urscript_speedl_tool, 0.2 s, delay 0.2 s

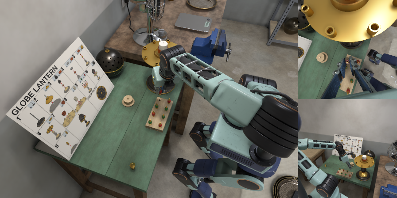R 48 689 583, -9 94 33, 97 0 26, 15. Camera 799, 0 79 61, 100 0 0

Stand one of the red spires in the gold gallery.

speedl(in_tool([0.086, 0.006, -0.212, 0.00, 0.00, 0.00]), a=5)
rq_move(236)
